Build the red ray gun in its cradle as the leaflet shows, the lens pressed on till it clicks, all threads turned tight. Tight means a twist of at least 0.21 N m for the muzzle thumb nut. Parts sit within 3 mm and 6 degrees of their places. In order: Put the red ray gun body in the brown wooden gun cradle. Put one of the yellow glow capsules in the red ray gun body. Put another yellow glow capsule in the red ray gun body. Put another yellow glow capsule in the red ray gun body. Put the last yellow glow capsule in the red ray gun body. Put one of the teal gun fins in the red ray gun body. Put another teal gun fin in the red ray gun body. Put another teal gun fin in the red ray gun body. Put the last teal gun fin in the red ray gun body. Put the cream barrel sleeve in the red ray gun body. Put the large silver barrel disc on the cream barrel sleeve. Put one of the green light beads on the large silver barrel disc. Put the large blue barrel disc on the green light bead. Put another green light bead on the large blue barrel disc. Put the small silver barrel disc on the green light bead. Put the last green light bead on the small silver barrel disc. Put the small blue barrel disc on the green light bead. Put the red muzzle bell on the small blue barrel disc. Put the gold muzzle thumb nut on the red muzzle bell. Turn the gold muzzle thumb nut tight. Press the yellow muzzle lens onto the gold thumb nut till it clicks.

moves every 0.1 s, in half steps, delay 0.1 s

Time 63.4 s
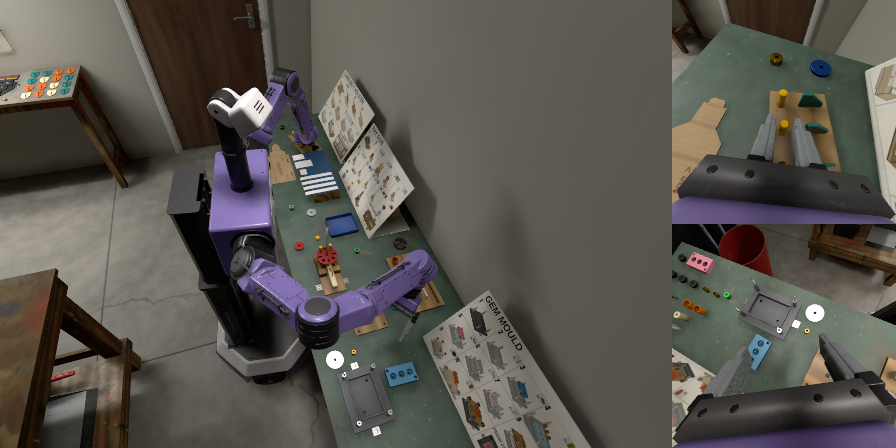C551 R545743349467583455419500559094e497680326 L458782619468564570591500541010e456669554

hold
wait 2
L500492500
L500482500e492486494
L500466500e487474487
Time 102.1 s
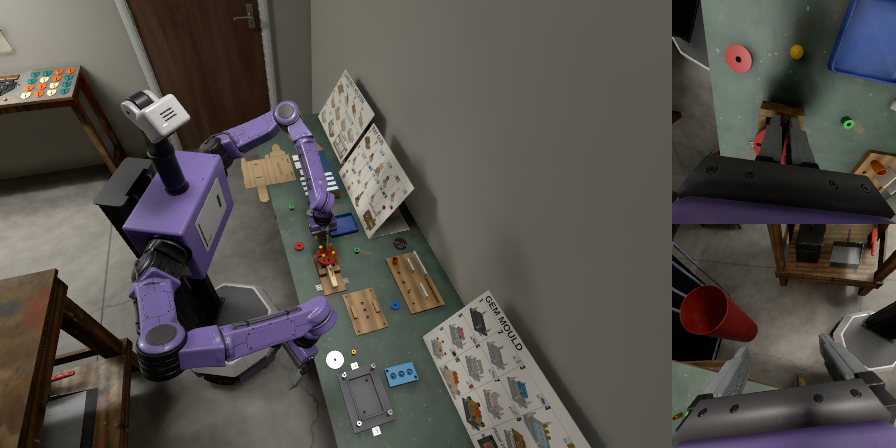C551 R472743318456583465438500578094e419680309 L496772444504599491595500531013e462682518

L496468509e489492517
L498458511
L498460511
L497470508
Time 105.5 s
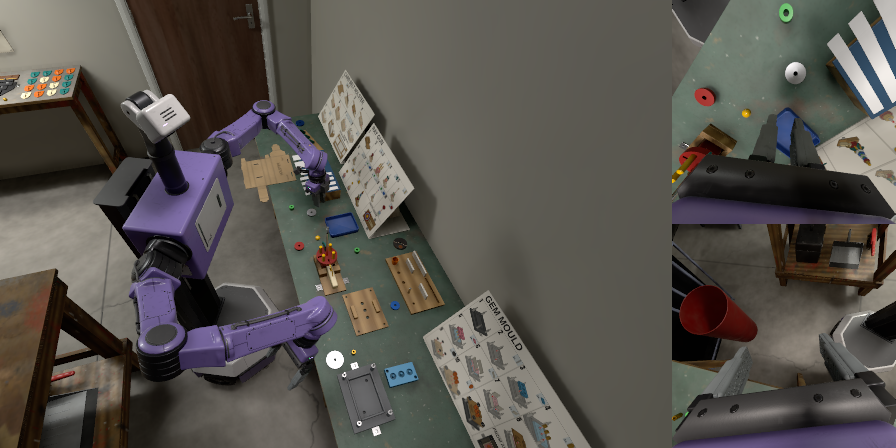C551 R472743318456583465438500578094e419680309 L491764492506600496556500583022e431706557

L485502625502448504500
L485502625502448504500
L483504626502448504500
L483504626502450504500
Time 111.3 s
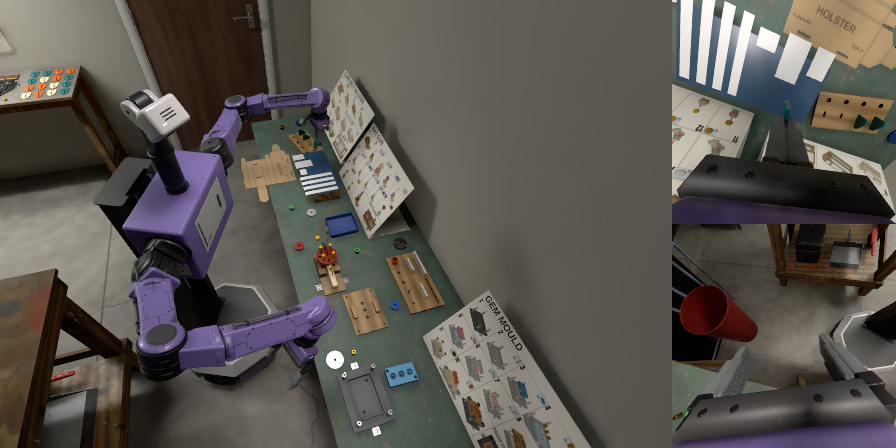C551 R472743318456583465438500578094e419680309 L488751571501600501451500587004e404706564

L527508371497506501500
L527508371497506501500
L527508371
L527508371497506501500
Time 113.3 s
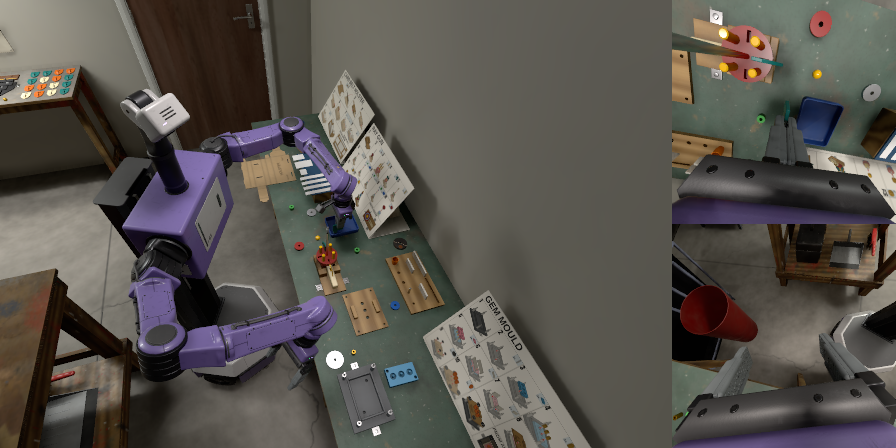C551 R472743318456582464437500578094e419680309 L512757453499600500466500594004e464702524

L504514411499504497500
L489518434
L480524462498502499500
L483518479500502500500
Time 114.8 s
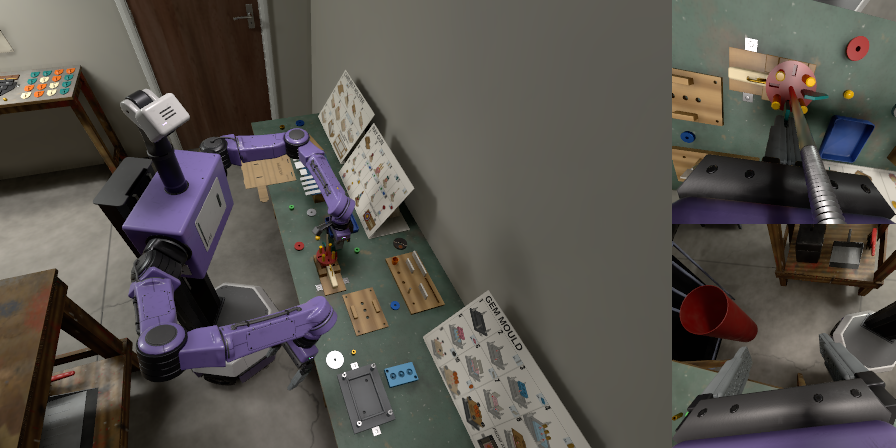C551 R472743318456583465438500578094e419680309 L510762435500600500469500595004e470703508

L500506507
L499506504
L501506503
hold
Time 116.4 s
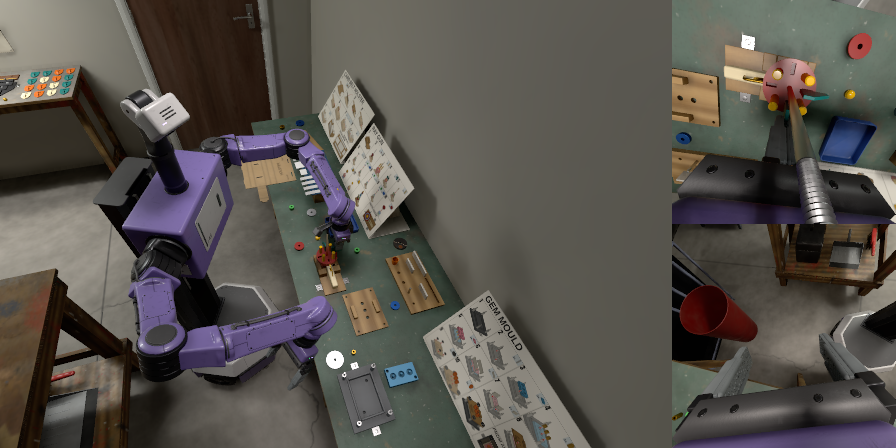C551 R472743318456583465438500578094e419680309 L511764436500600500469500595004e469704509

L500508500
L500510500
L500510500
L500508500e500512500
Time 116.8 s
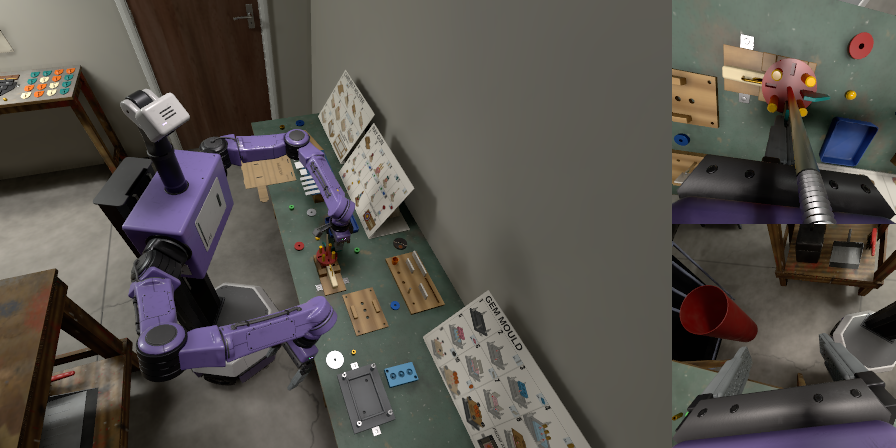C551 R472743318456583465438500578094e419680309 L511766436500600500469500595004e469705509

L500506500
hold
hold
hold
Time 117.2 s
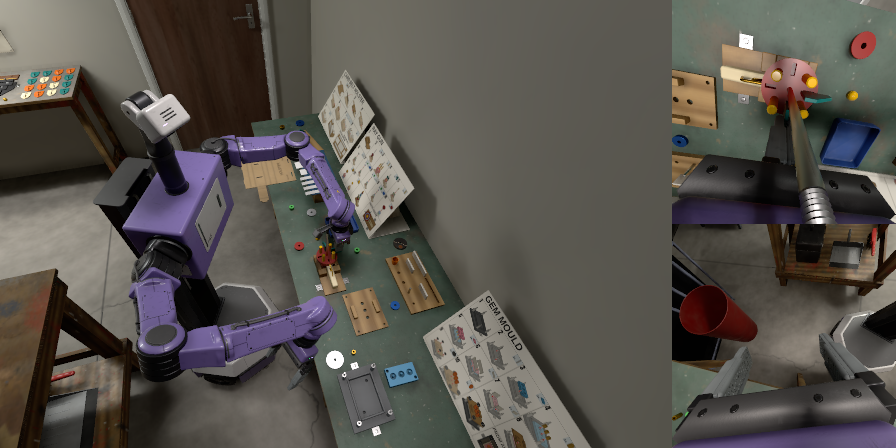C551 R472743318456583465438500578094e419680309 L511767436500600500469500595004e469707509

L500502500500500500510
L500502500500500500509
hold
hold
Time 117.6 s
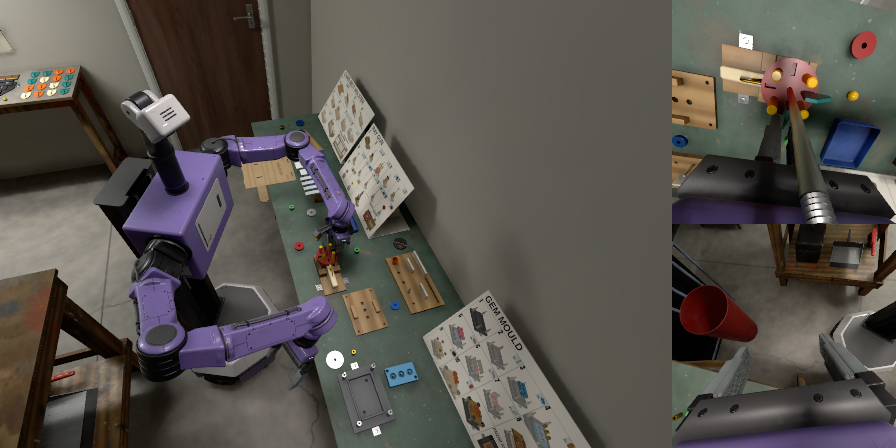C551 R472743318456583465438500578094e419680309 L511767436500600500469500595013e470707509

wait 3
L502488501
L502474501
L503456507
L499450519
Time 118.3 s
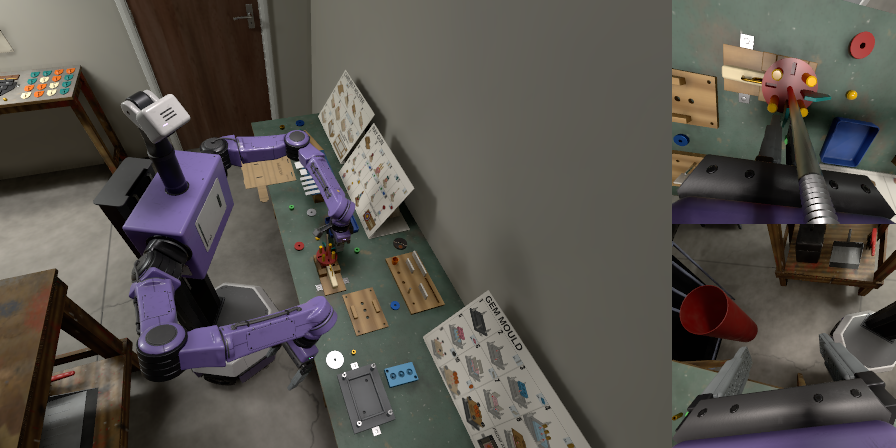C551 R472743318456583465438500578094e419680309 L511765436500600500469500595013e470705509

L491462557e482488555
L479484595e469498585
L473500619e454504607
L468504626e446502606
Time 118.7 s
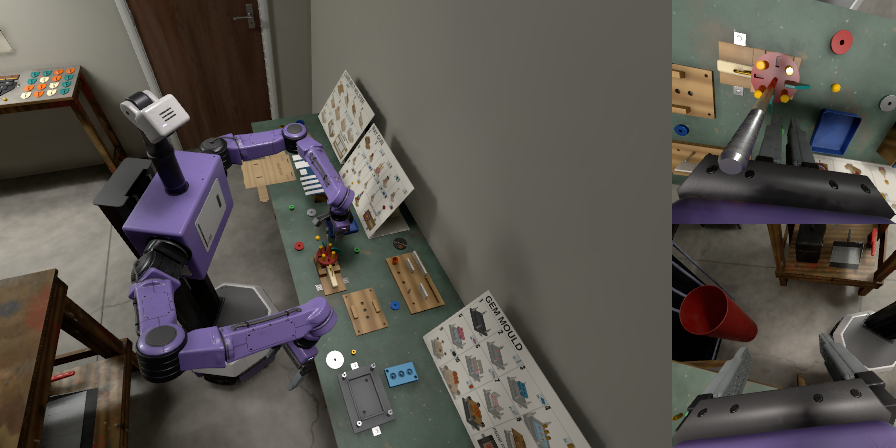C551 R472743318456583465438500578094e419680309 L509758444500600500469500595013e467702517

L469502624e439508601
L468504623
L469504621
L469506617
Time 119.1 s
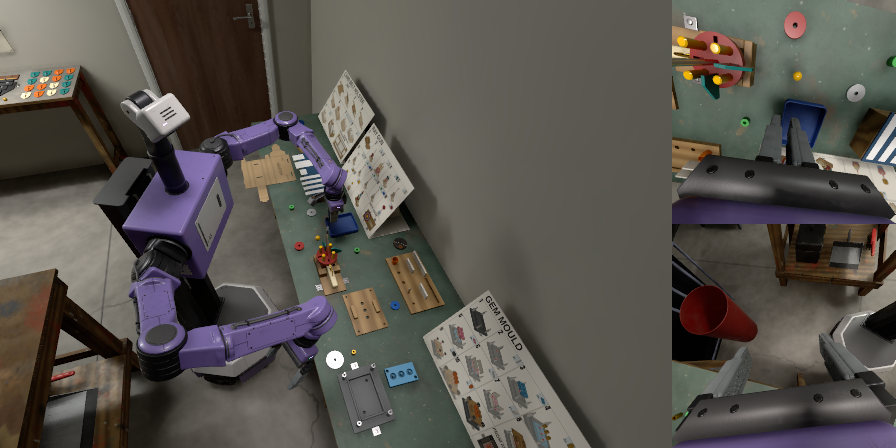C551 R472743318456583465438500578094e419680309 L504759467501600500469501595013e456703536

L476504597e436508558
L483502568
L491502535
hold
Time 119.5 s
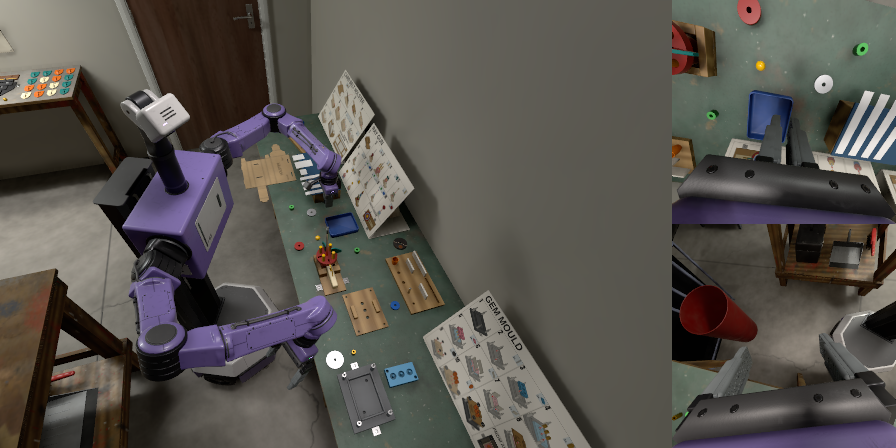C551 R471743319456583465438500578094e419680309 L499759486500600499469501595013e444704549

hold
L499500502500500500500
L499500502
hold
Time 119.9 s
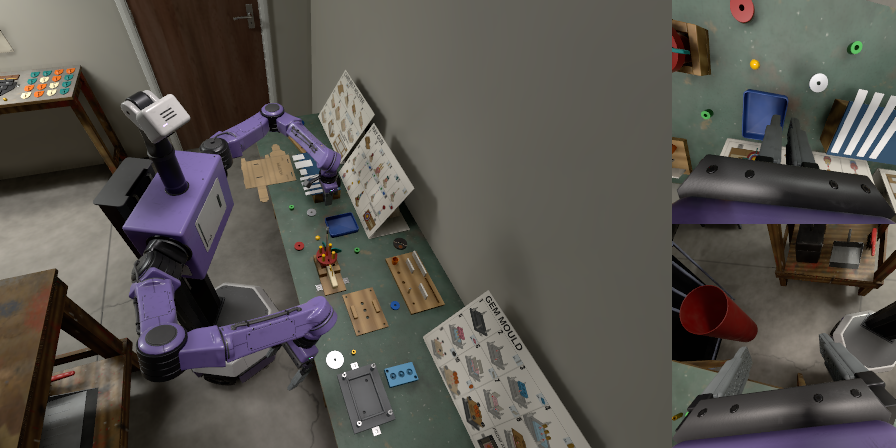C551 R472743318456583465438500578094e419680309 L499759487500600500469500595013e442704549

B501500501
B508500506
B520500516
B534501523
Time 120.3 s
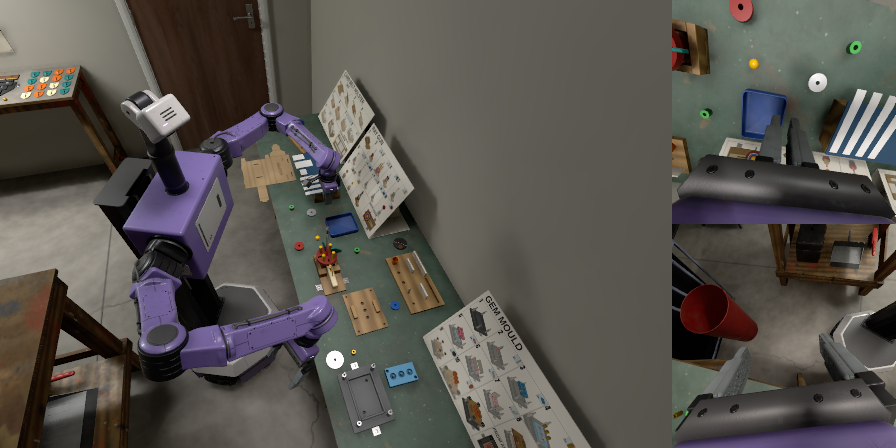C551 R474743319457583464437500577094e422680309 L499759489500600500468500595013e442704550

B547501527
R511504502 B556501533
L504502501 B560501537
B559501540
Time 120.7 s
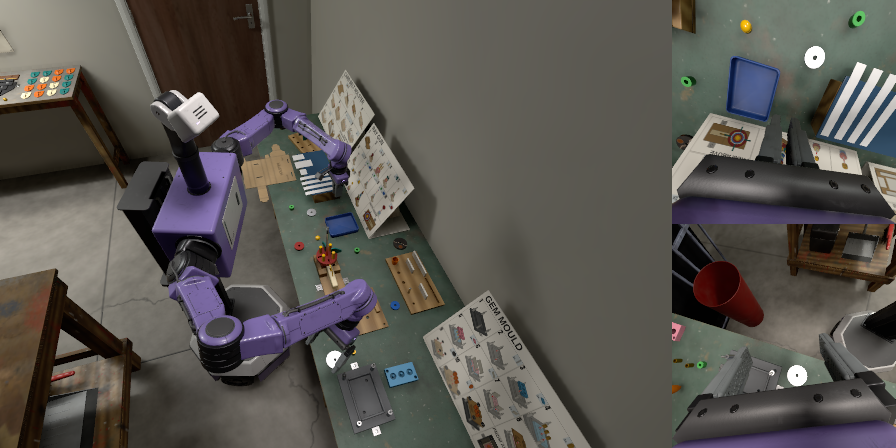C551 R504743330461583460429500570094e453680314 L511759501500600500458500591013e447704556

B555500538
B547500534
B536499527
B522499517
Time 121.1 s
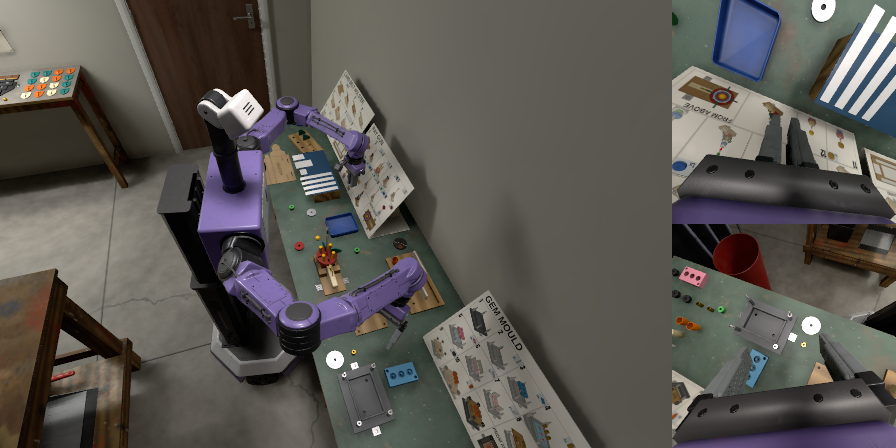C551 R539743346465582455421500561094e490680324 L526760516500600500448500585013e456704563

R492496494 L493496496
hold
hold
hold
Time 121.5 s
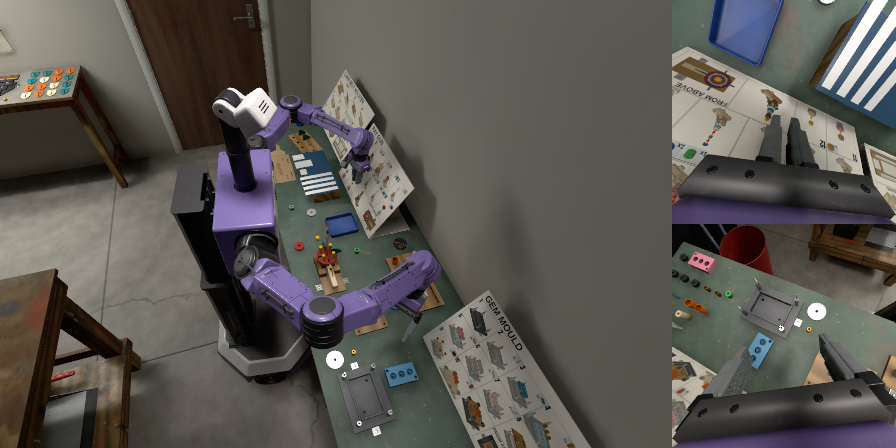C551 R546743349467583454419500559094e498680326 L529759519500600500445500584013e458704565

R505502503
hold
L500500500
hold
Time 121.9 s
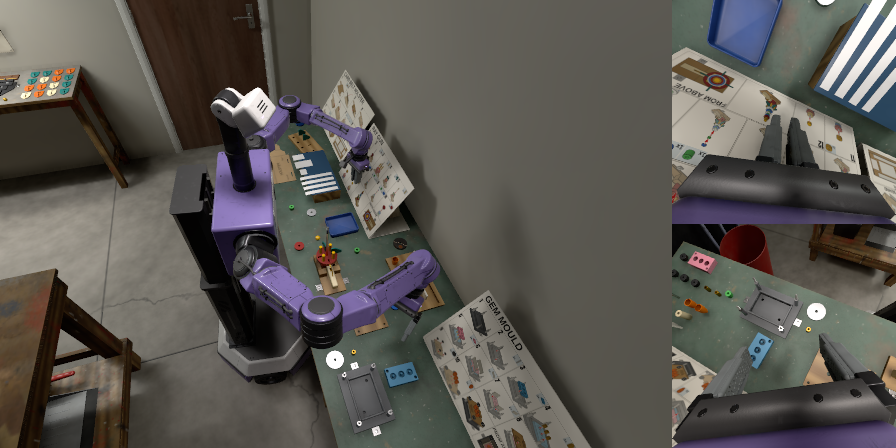C551 R547743350467582454419500559094e498680326 L529760520500600500445500584013e458704565

hold
hold
L493502514500500500509 B500500500
L482500534
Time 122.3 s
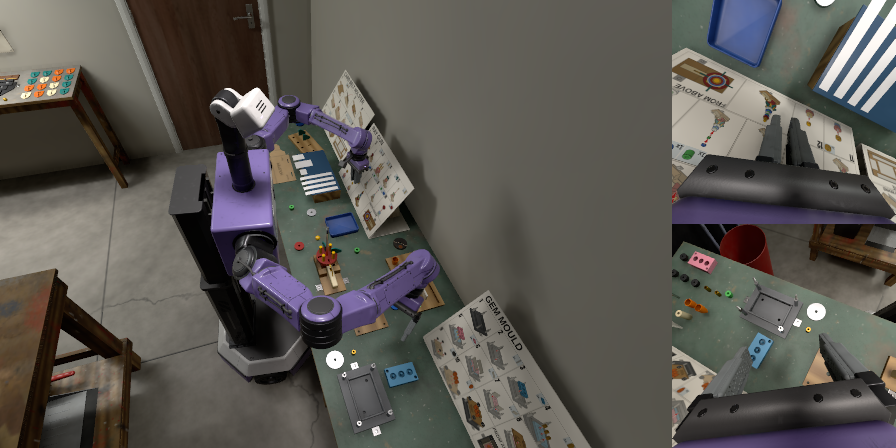C551 R546743350467583454419500559094e498680327 L528759520500600500445500584013e457704565

L465500563
L452502586
L443504602
L440504607
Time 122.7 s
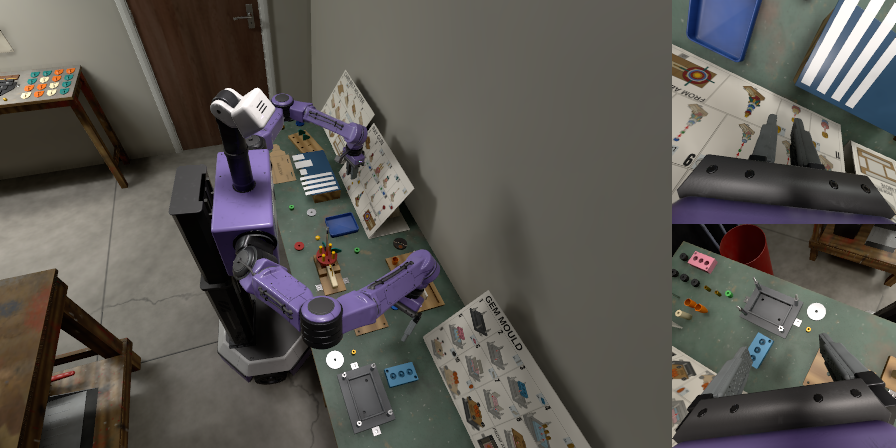C551 R546743350467583454419500559094e498680327 L523760530500600500445500584022e448704568

L439502608
L440502607
L440504607
L439504608
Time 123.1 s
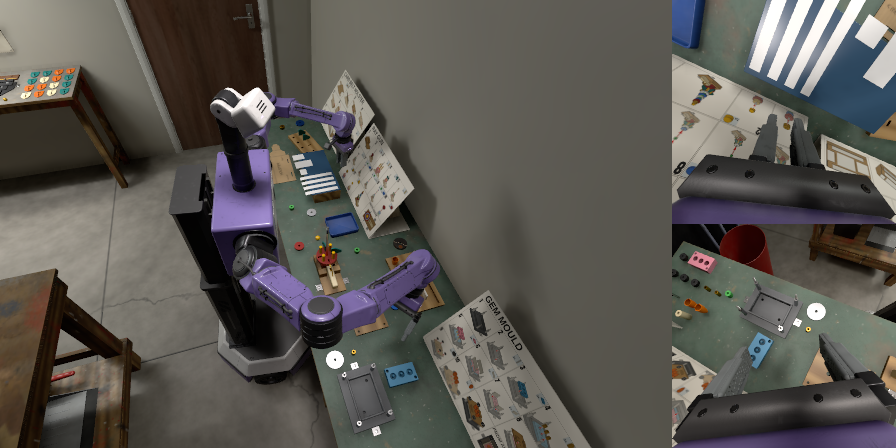C551 R546743350467583454419500559094e498680327 L512760550501600499445501584022e430705570

L439506608
L440508607
L440514607e448500491
L441520605e455498491
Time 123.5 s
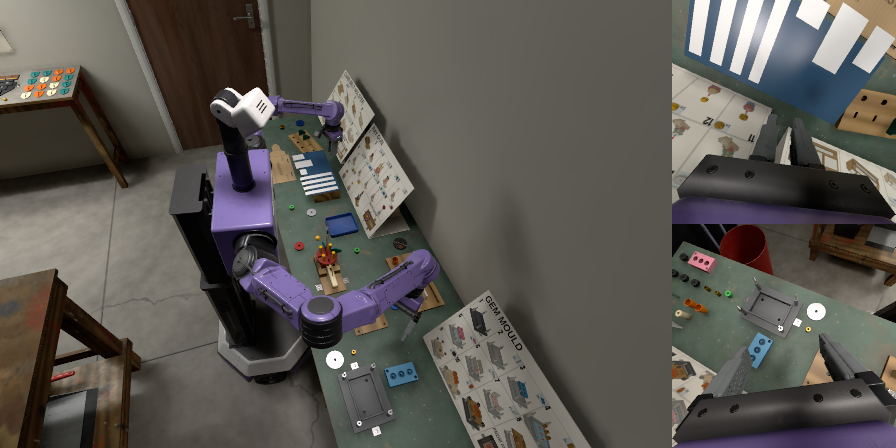C551 R546743350467583454419500559094e498680327 L500762572501600499445501584022e414707568

L441524605e465498491
L441526605
L441528605
L441528605
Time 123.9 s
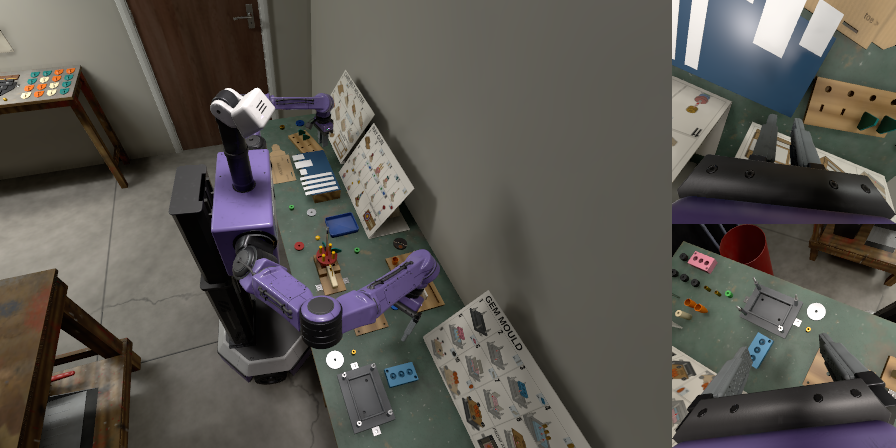C551 R546743350467583454419500559094e498680327 L489766592500600499445501584022e409707566

L442528603
L442528603502502501500
L445526603
L446526598
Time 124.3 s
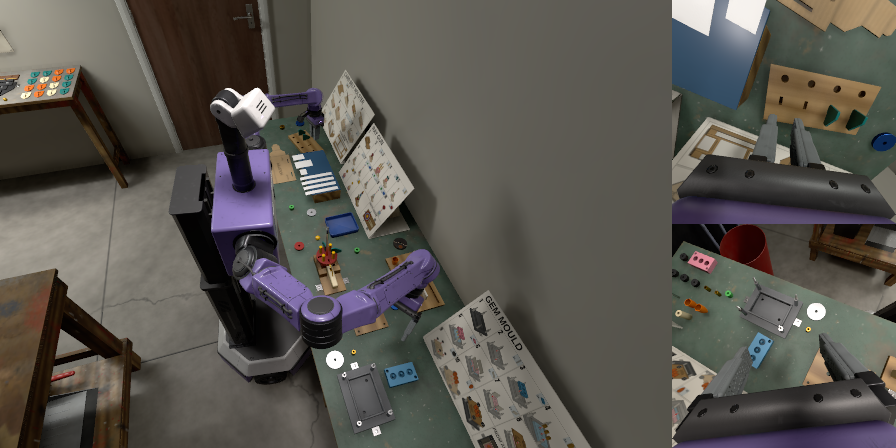C551 R546743350467583454419500559094e498680327 L479771609500600499445501584022e408707566

L456520579
L470514555
L487506527
L496502509
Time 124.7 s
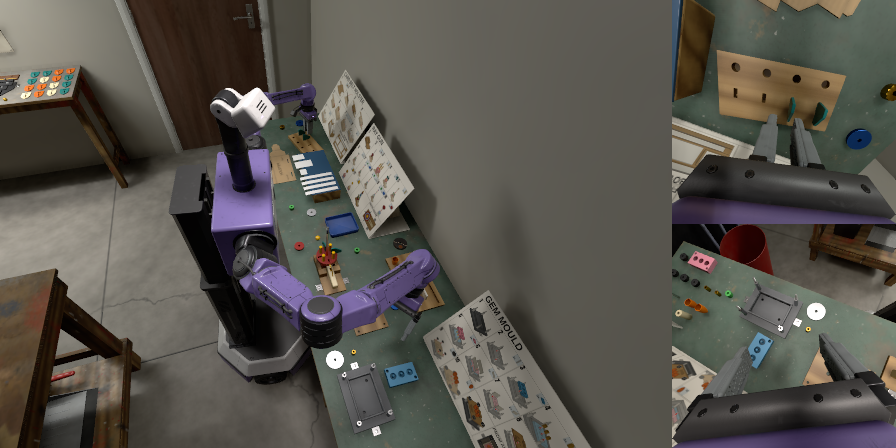C551 R546743350467583454419500559094e498680327 L471775625500600499446501584022e411708567

hold
hold
hold
hold
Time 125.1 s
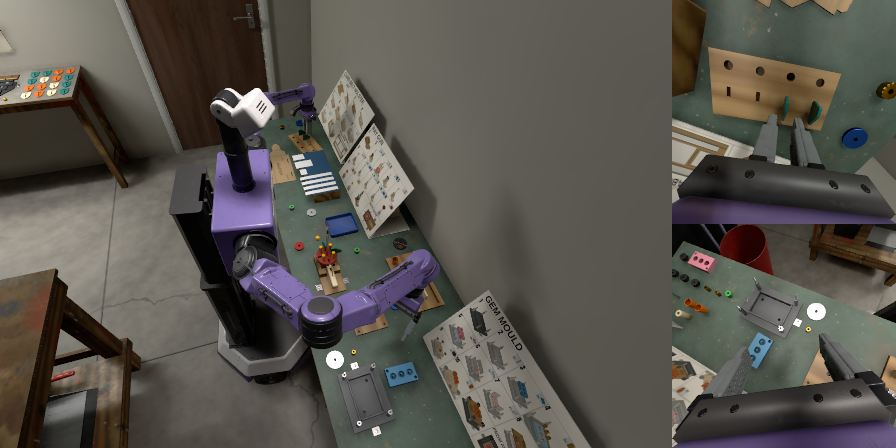C551 R546743350467583454419500559094e498680327 L470775626500600500446500584022e412708567

hold
L500512500500498500500
L498522499
L498530499
L498528499501500498500
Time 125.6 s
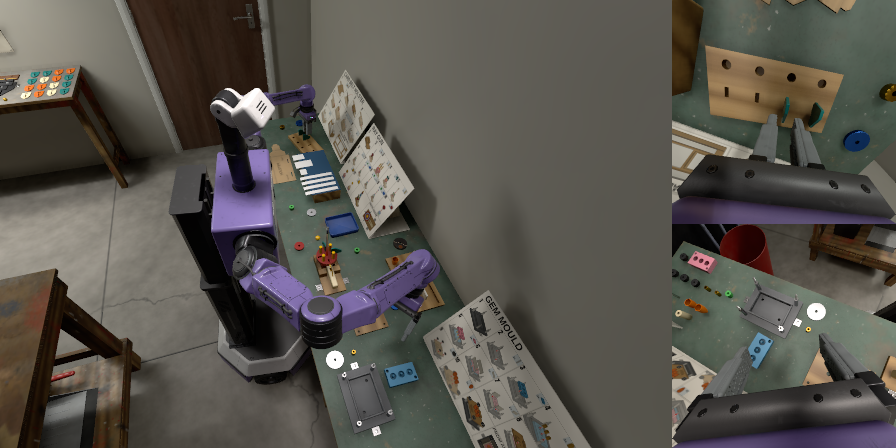C551 R546743350467583454419500559094e498680327 L470778626500600500445500584022e412708567

L500520500
L500514500
L501506498500500500500
hold
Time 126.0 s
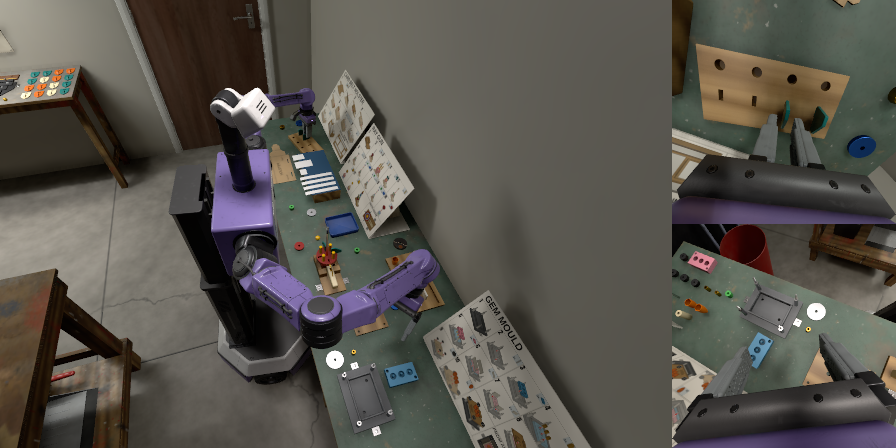C551 R546743350467583454419500559094e498680327 L470782626500600500445500584022e413708568

L500500500
hold
L500500500500500500478
hold
hold
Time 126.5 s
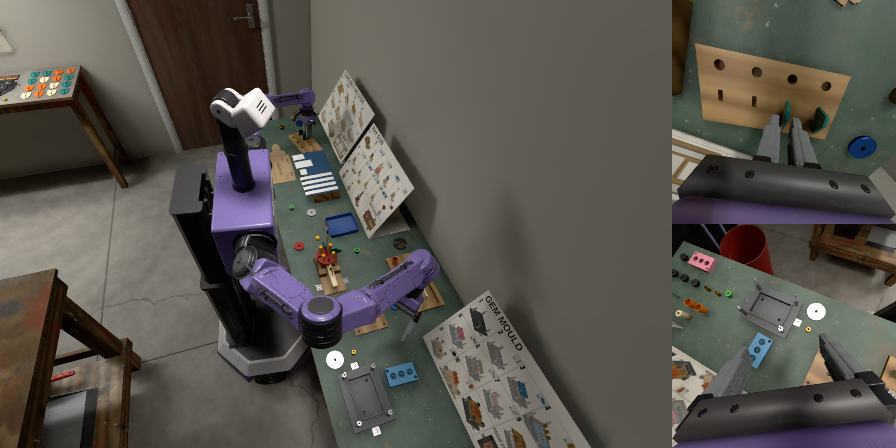C551 R546743350467583454419500559094e498680327 L470782626500600500445500584004e413708568

hold
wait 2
L500492500
L500482500
L500466500
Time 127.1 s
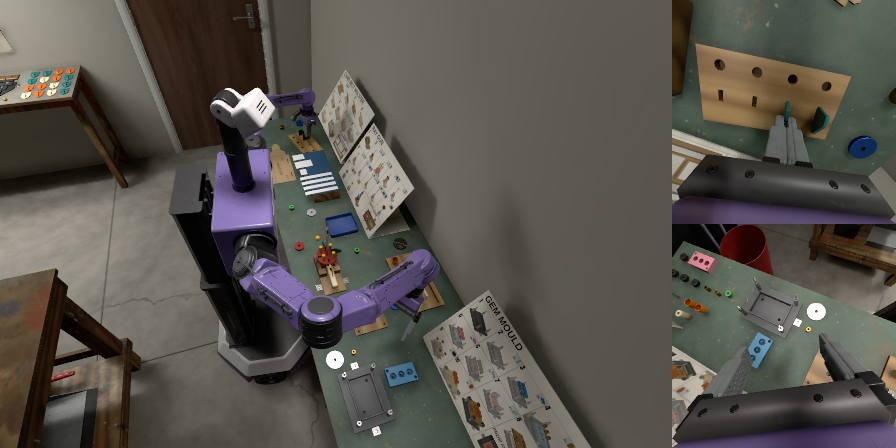C551 R546743350467583454419500559094e498680327 L470782626500600500445500584004e413708568

L501454496
L509452472500506500500
L520454446500512500500
L534460417500518500500
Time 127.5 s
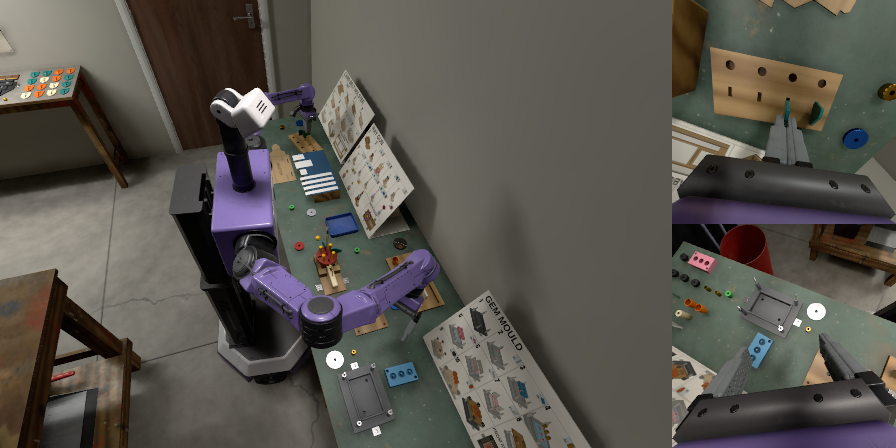C551 R546743350467583454419500559094e498680327 L471774624500600500446500584004e410708567

L542462398497522501500
L544466388497524501500
L547466384497524501500
L544468385499524502500
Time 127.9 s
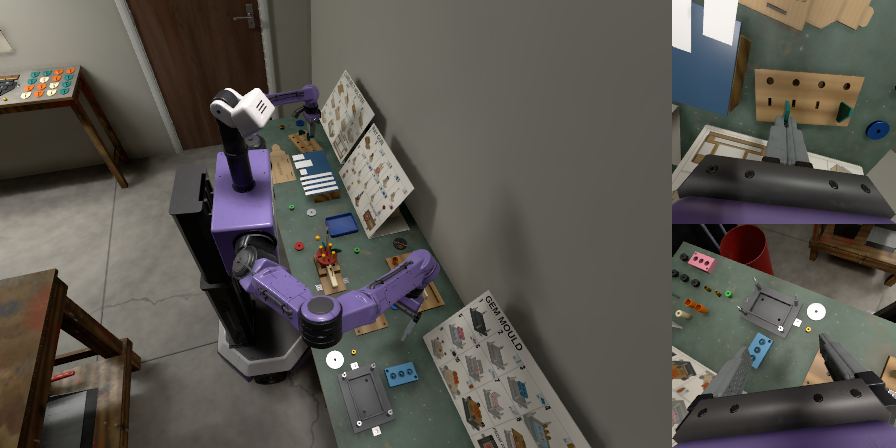C551 R546743350467583454419500559094e498680327 L478767607500600501457500590004e405707565

L545468383497526501500
L547466384497526501500
L547466384497526501500
L547466384497524501500
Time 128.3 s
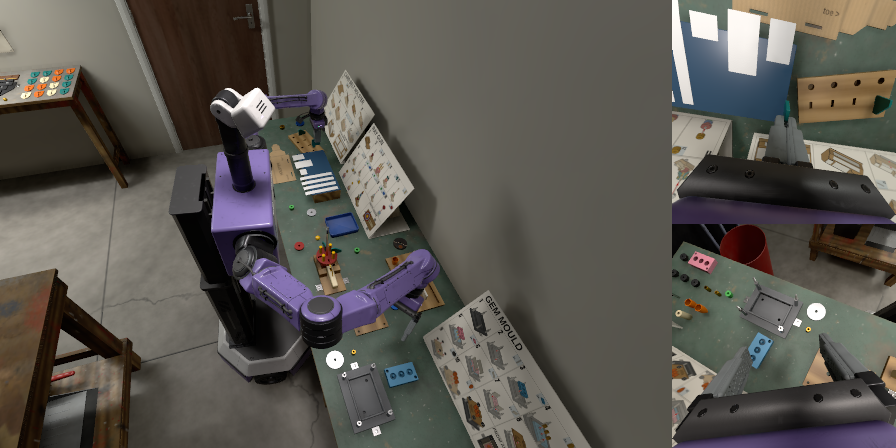C551 R546743350467583454419500559094e498680327 L486761586500600501472499596004e404707565

L547468384498524499500
L547468384500524500500
L545466383500526500500
L545466383499526502500
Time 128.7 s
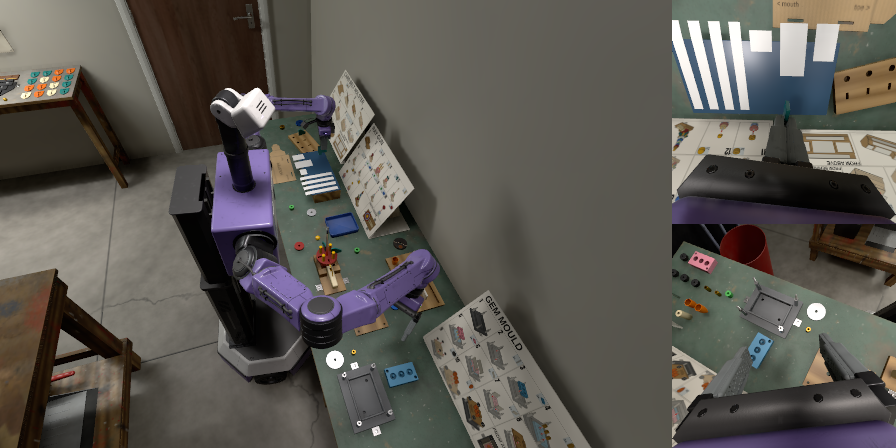C551 R546743350467583454419500559094e498680327 L495754562501600501489499599004e413706568

L546466386497526501500
L546466386497524501500
L546466386498524499500
L546466386498524499500
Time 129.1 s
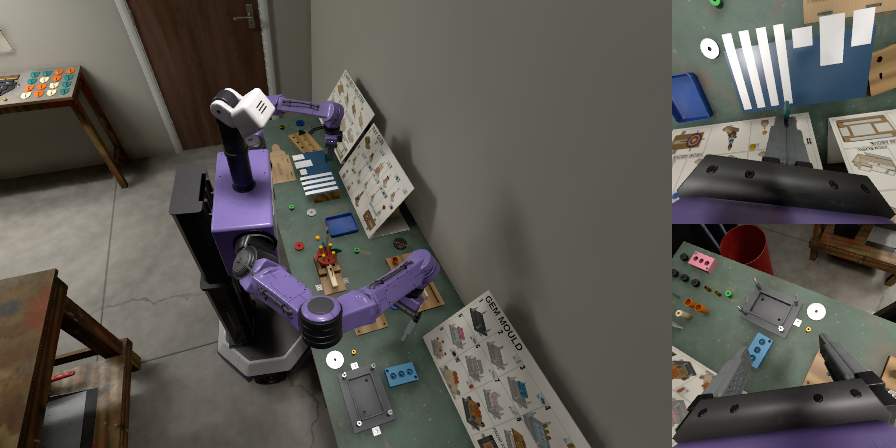C551 R546743350467583454419500559094e498680327 L502748544500600500504500600004e423705570

L546466386500526500500
L546466386500526500500
L544466388498524499500e611484478
L544466388498524499500e608484472
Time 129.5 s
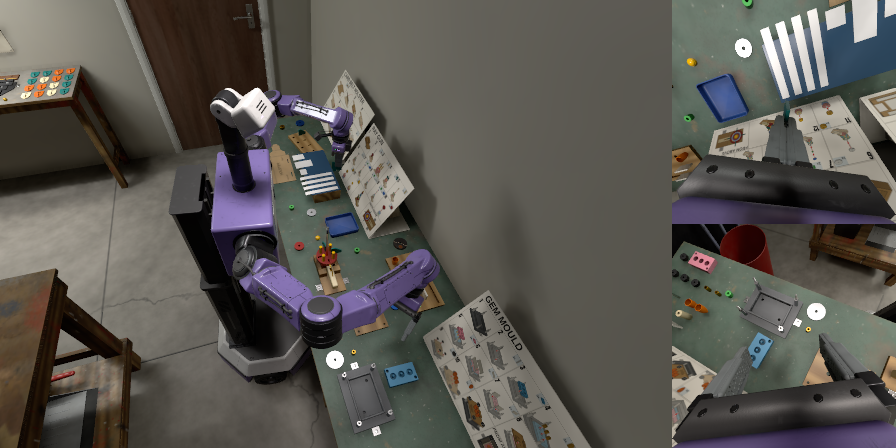C551 R546743350467583454419500559094e498680327 L511742522500600501520499598004e443702569

L544468388497524501500e612480460
L546466386498524499500e607474452
L546466386498524499500e604474442
L546466386498524499500e597472435
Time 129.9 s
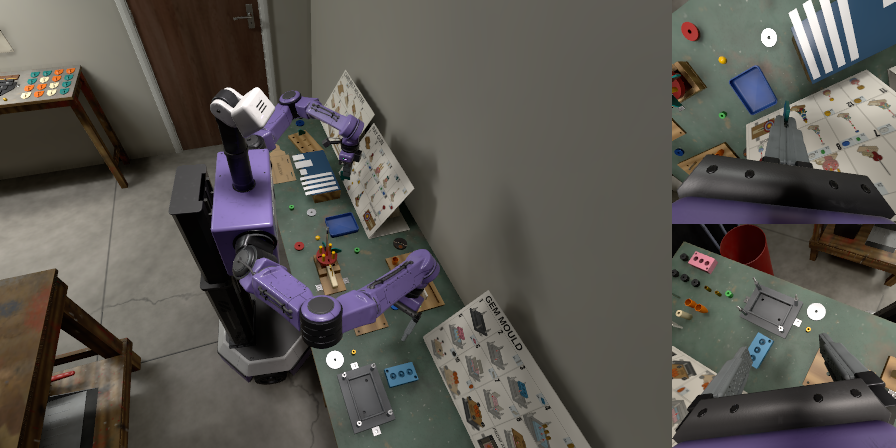C551 R546743350467583454419500559094e498680327 L519735502500600500535500594004e463698562

L543468387498524499500e595476424
L537478385498526499500e584478422
L528490384498526499500e576488419
L515508382498524499500e568500421
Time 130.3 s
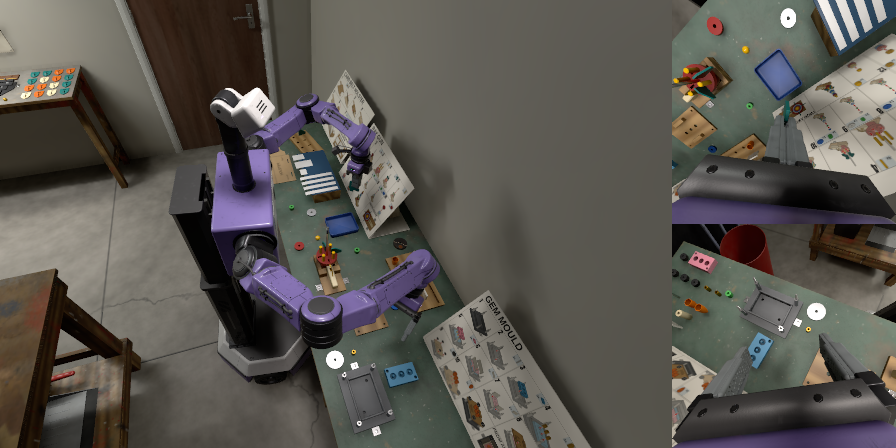C551 R546743350467583454419500559094e498680327 L526730480500600500549500587004e481693548

L501522380498524499500e562508419
L494532380498524499500e557520420
L491534381498524499500e552520412
L490536380498524499500e546524410
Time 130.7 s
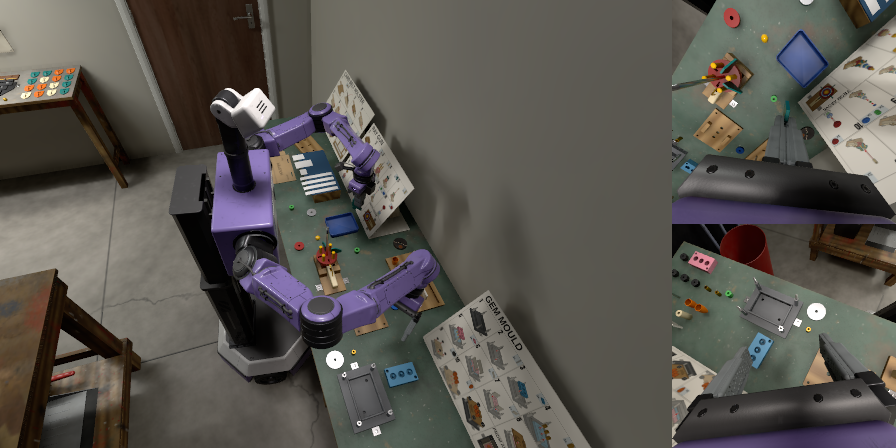C551 R546743350467583454419500559094e498680327 L527733458500600501563500578004e493693533

L490536380498526499500e541524404
L491536378498526499500e535528398
L491538378498524499500e527528395
L491538378498524499500e520532393
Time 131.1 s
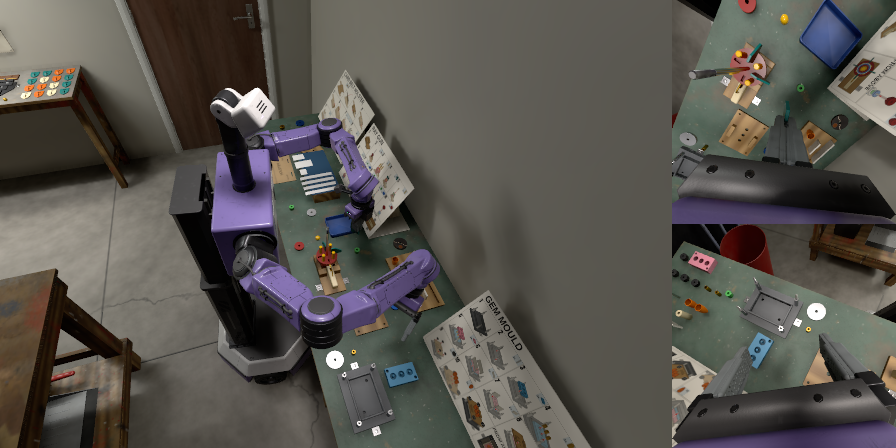C551 R546743350467583454419500559094e498680327 L525739436499600501574500567004e501697514

L490538382497524498500e511532399
L483538399497524498500e504532411
L473542426498524499500e500536435
L454546471498524499500e500536483
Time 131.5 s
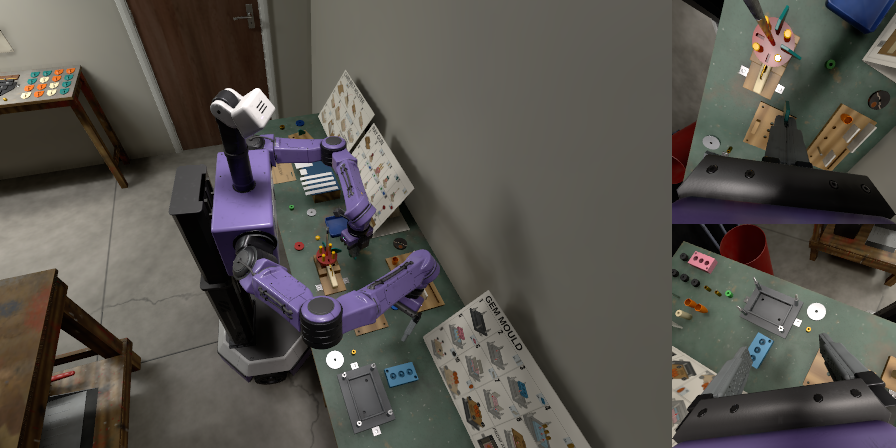C551 R546743350467583454419500559094e498680327 L523746414500600501584500555004e503702495

L441552513498524499500e501538527
L434550545498522499500e501534556
L435546553499520502500e498534557
L446536548501516503500e496530553
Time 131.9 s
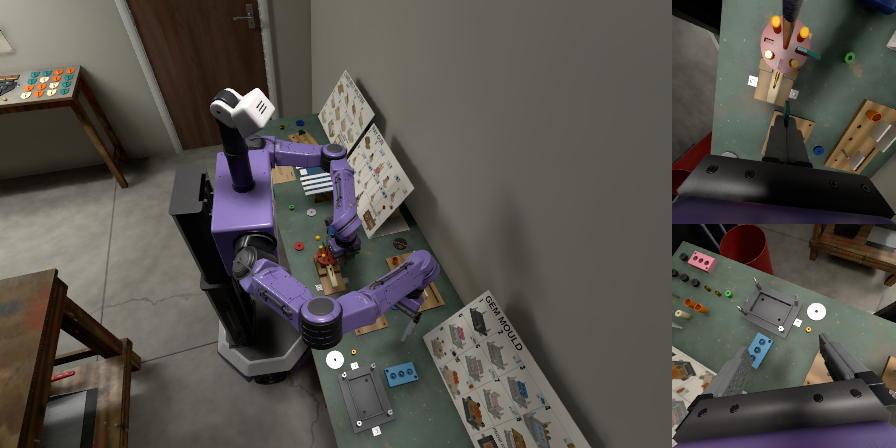C551 R546743350467583454419500559094e498680327 L513755413501600500591499541004e504709496

L457530539501514503500
L469522528502510501500
L480514518
L489508509
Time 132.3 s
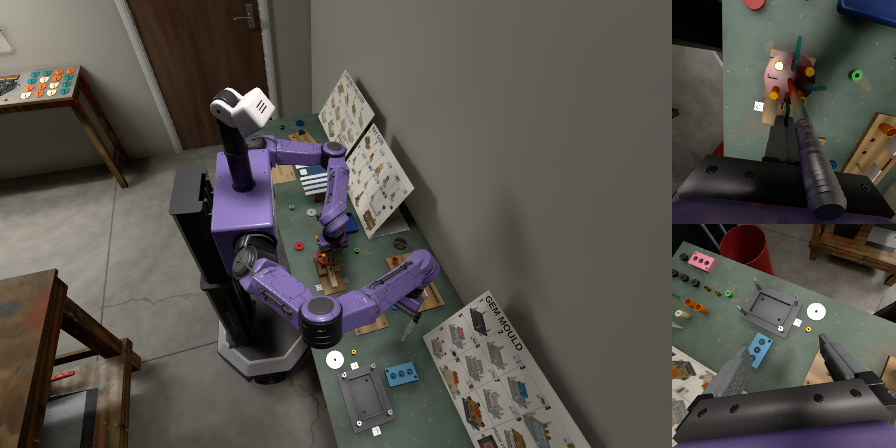C551 R546743350467583454419500559094e498680327 L504761420500600499595500532004e503713504

hold
hold
hold
hold
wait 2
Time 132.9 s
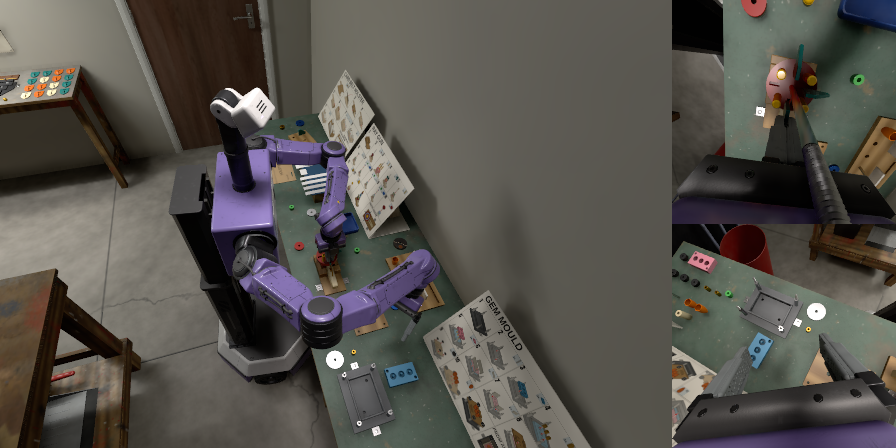C551 R546743350467583454419500559094e498680327 L503762422500600500595500532004e503714505

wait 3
L502502501500502500500
L503504502
L505506503
L503506502
L502504501
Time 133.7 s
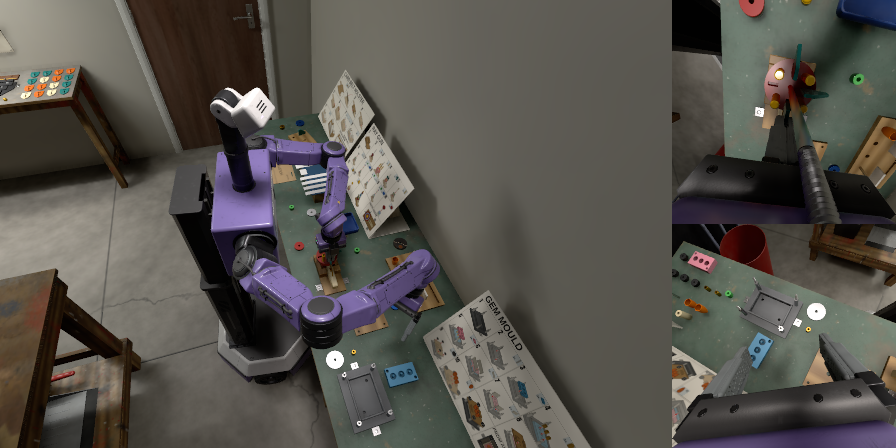C551 R546743350467583454419500559094e498680327 L503763422500600500595500531004e503714506

hold
hold
L500502500
L500504500
L500506500
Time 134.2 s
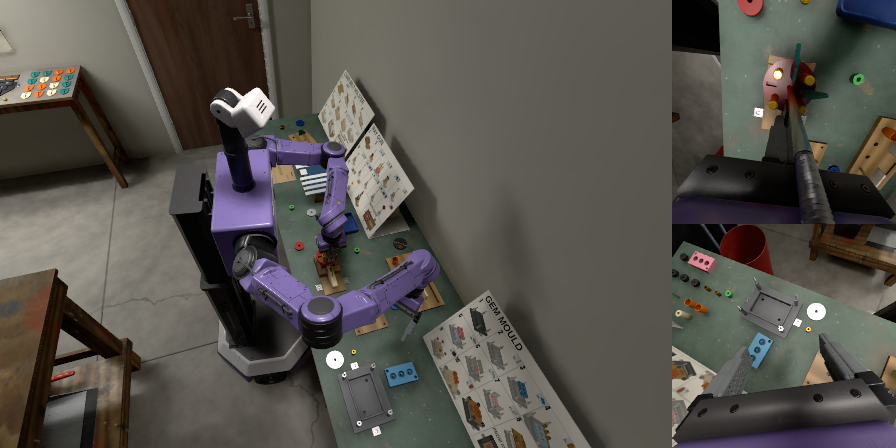C551 R546743350467583454419500559094e498680327 L504763422500600500595500531004e503715506

L500504500
hold
L500502500
hold
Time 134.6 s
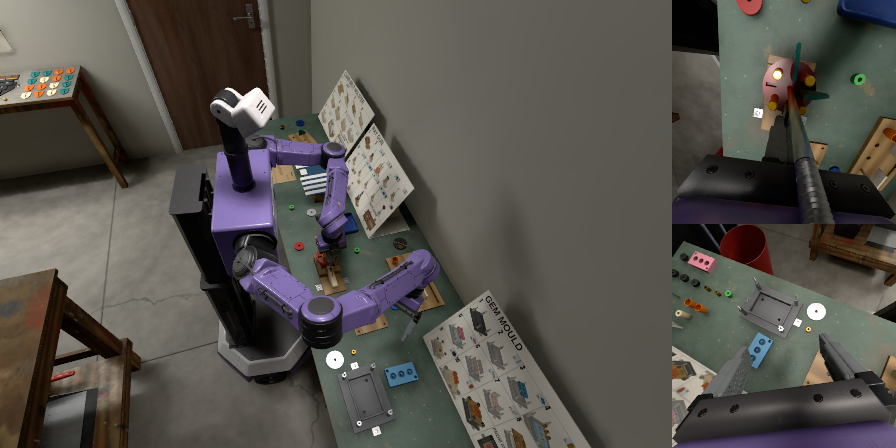C551 R546743350467583454419500559094e498680327 L504764422500600500595500531004e502715506

L500500500
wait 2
L500500500
L500504500
L500506500
L500508500
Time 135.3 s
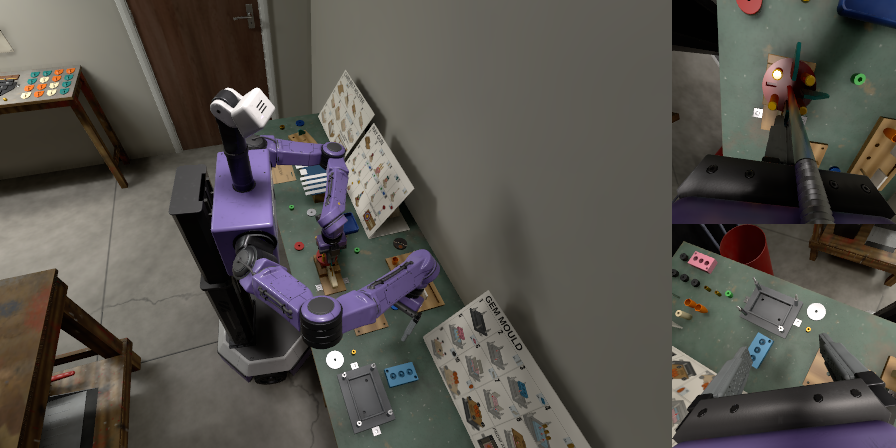C551 R546743350467583454419500559094e498680327 L504764422500600500595500531004e502715506

L500510500
L499510502
L499508502
L500506500
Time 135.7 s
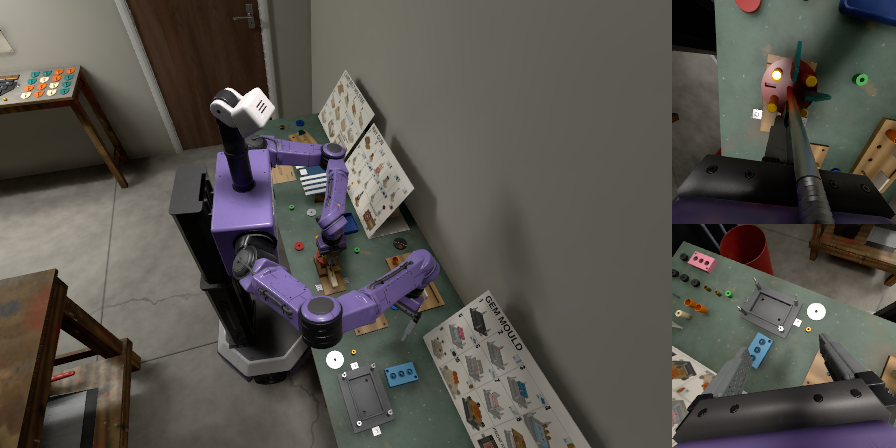C551 R546743350467583454419500559094e498680327 L504766422500600500595500531004e502716506

hold
hold
hold
L499500502500500500510
L499500502500500500509
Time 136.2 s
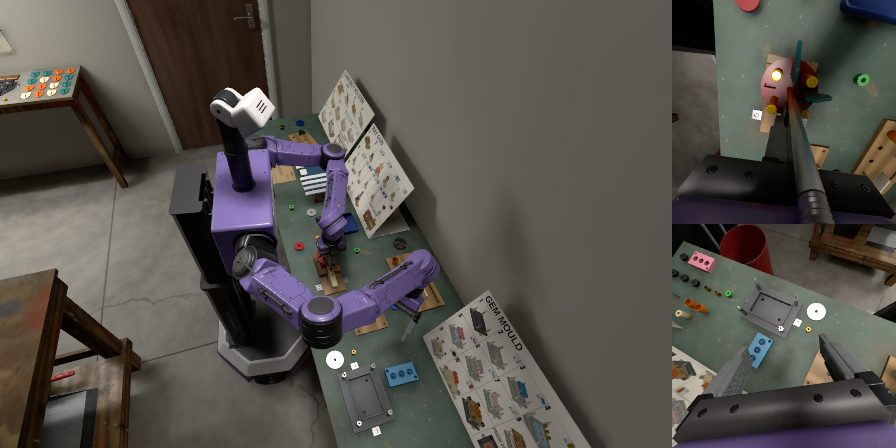C551 R546743350467583454419500559094e498680327 L504767422500600500595500531004e502717506

hold
hold
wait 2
L501488498e501500496
L502474497500500500509
